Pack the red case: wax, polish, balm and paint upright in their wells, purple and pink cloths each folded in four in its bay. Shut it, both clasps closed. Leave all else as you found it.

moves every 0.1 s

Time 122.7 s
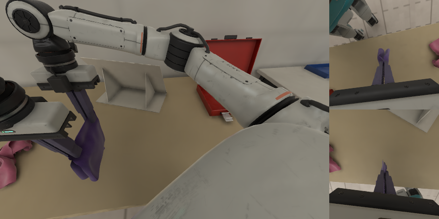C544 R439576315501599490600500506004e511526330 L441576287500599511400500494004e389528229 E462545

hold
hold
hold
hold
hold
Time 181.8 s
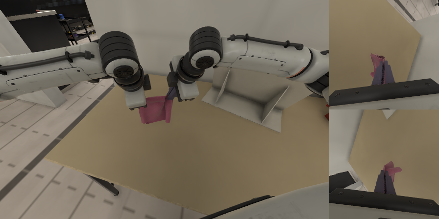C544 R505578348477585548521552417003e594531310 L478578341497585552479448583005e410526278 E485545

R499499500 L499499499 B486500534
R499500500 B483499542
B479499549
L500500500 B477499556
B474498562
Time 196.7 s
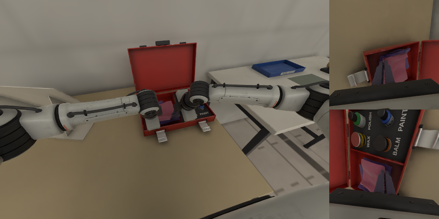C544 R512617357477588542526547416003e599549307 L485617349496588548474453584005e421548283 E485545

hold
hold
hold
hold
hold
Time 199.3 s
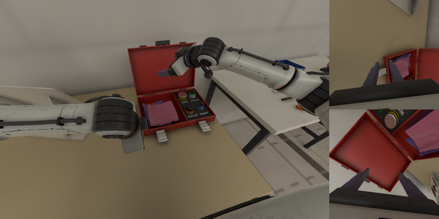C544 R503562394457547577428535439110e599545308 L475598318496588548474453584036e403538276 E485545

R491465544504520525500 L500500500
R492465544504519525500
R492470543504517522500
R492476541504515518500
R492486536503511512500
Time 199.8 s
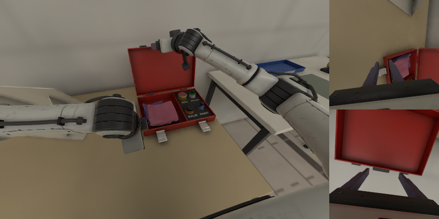C544 R498546418470526592405503468110e580550315 L475598318496588548474453584036e404538276 E485545

R493496529502506506500
R495501521
R496502513e491496502
R498501505
R499501501
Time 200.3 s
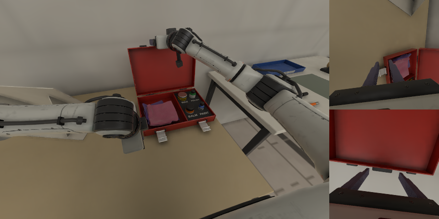C544 R496546426472524593404500471110e571549317 L475598318496588548474453584036e404538276 E485545

hold
hold
R500501503500500500486
R500502506500501500500
R500502511
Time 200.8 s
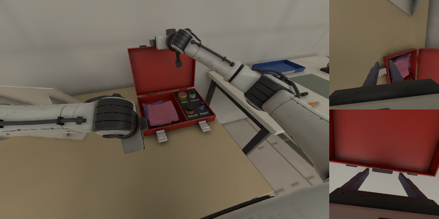C544 R496547427472524593404500471110e570549317 L475598318496588548474453584036e403538276 E485545

R501503514500501500500
R501503511500502500500
R500502507
R501501504
hold
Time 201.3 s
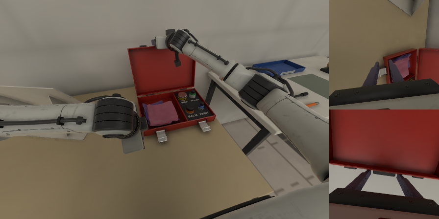C544 R497548433474524594404500473096e566548318 L475598318496588548474453584036e404538276 E485545

hold
R499500500500500500480
hold
hold
hold
hold
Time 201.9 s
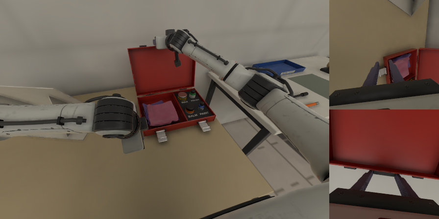C544 R496548433474524594404500474080e566548318 L475598318496588548474453584036e404538276 E485545

hold
R501499498
R502498492499500500495
R504496484497500499500
R508493471493499498500
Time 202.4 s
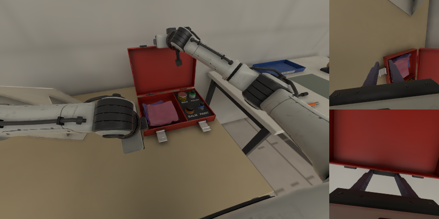C544 R498546427475527593404500474080e568548317 L475598318496588548474453584036e403538276 E485545

R511492460491500498500e527490497
R513495453490500497500
R514498450490500497500
R514502449489499497500
R515506448489500497500
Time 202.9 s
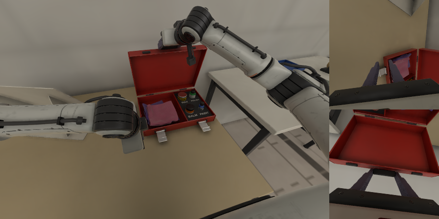C544 R504545403476544587404500473080e583545315 L475598318496588548474453584036e403538276 E485545

R515511448489500497500e521495493
R514514449489499497500
R514519451488500497500
R514522452488500497500
R513527454488500497507
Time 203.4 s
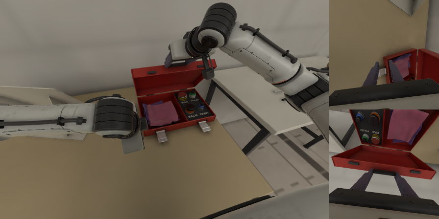C544 R512554376479562576404500474080e593545311 L475599318496588548474453584036e404538276 E485545

R513530456488500497505
R512534458488500497500e514505492
R511537462489500497500
R510541465489500497500
R508542469489500497500
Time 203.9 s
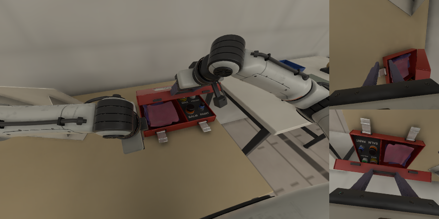C544 R519576352483577561404500473080e600550306 L475599318496588548474453584036e403538276 E485545

R507542475488501497500
R505540481489501497500
R504535486492500497500
R503532490493500498500
R502526493494500498500
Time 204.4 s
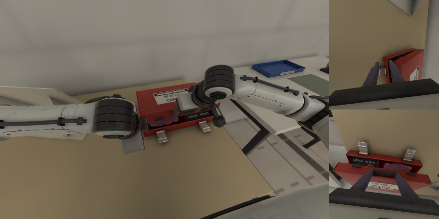C544 R521594343486586549404500473080e602556303 L475599318496588548474453584036e403538276 E485545

R502522495495500498507
R501517497496500499505e501502499
R501514498496500499500
R501510499
R500508499498500499500
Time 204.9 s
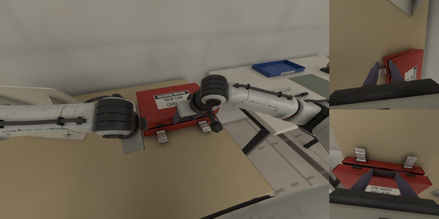C544 R522604341488590543404500473080e603558302 L475598318496588548474453584036e404538276 E485545

R500506500
R500506500498500500500
R500506500
R500505500499500500500
R500503500
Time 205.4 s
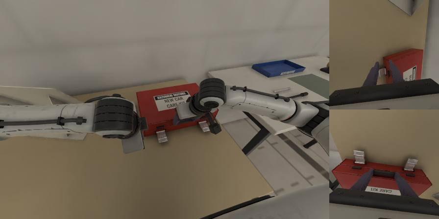C544 R522607340488591541404500473080e603560301 L475598318496588548474453584036e403538276 E485545

R500502501499500499500
hold
hold
R500500500500500500500
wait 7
R500499500500500500516
R500500500
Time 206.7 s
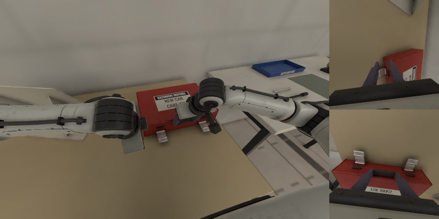C544 R522607340489591540404500473080e603560301 L475598318496588548474453584036e404538276 E485545

hold
hold
hold
R501497499
R501492497
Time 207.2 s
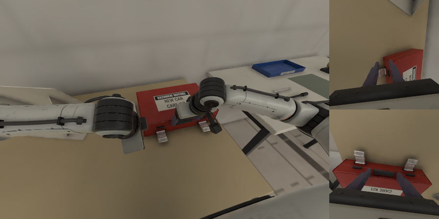C544 R522606340489591540404500473096e603559301 L475598318496588548474453584036e404538276 E485545

R502485495500499499500
R502478493501496498500
R501477498504490495500
R500481506507484491500
R499485513509478489500
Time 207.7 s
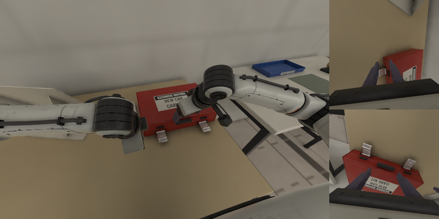C544 R522595340489588545411512456096e602555303 L475598318496588548474453584036e404538276 E485545

R497488517511475488500
R497491519512474487500
R497491519512474486500
R497491519513475486500
R496492519514475486500
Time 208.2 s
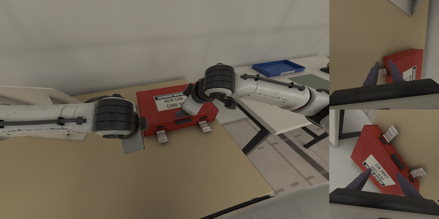C544 R521590349486581558444542428096e604551303 L475598318496588548474453584036e404538276 E485545

R497492519514475486500
R497492520515475486500
R496492520515475487500e511493492
R496492519515476486500e513491492
R497493517514476487500
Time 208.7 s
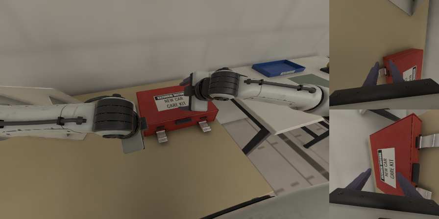C544 R519585361474566570501573431096e609547300 L475598318496588548474453584036e404538276 E485545

R497494515512477488500
R498496511509481490500
R499497507506487493500
R500498503504493496500
R500499501
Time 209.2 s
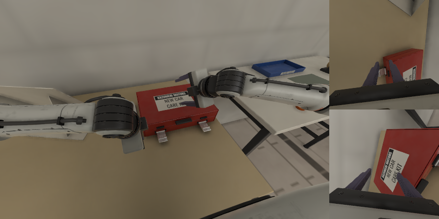C544 R518584366465561571528579445096e614545296 L475598318496588548474453584036e403538276 E485545

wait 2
B499500499
B490500490
B474501475
R502498497 B460501460
L502498497 B452502452
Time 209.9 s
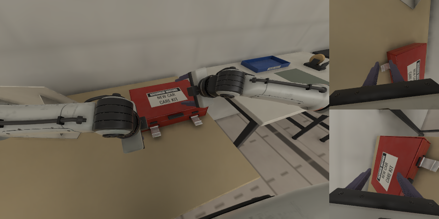C545 R518584365465562570528579445096e617545290 L476599318496588547474453585036e406537275 E485545

R501499499 B451502451
B457502458
B470501470
B486500486
R498502503 L498501502
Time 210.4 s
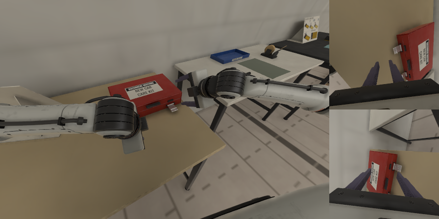C544 R518583366464561571527579446096e614545296 L475598319496588548474453584036e403538277 E485545

hold
hold
hold
hold
hold
E501500
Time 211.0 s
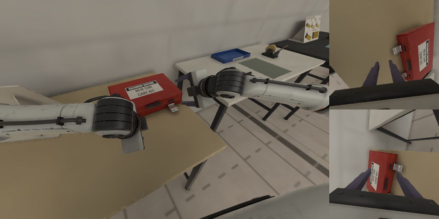C544 R518584366465561571528579445096e614545296 L475598318496588548474453584036e403538276 E485545

E515500
E542500
E573500
E596500
E600500
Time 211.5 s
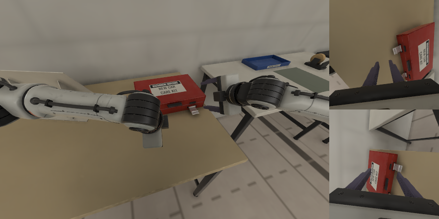C544 R552584356484561577513579440096e627545264 L499598322509588547497453588036e418538299 E500545

E583500
E551500
hold
hold
hold
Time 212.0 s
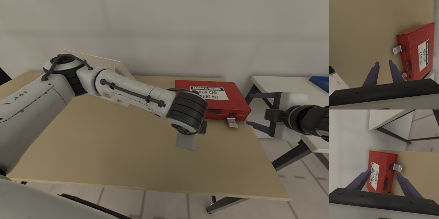C544 R586584336507561579495579439096e631545226 L525598318522588543522453585036e442538320 E516545

hold
hold
hold
R500508500500500500464 L502501506503498500524
R499518501 L504502514507496500500
R499529502 L507503525513493500500
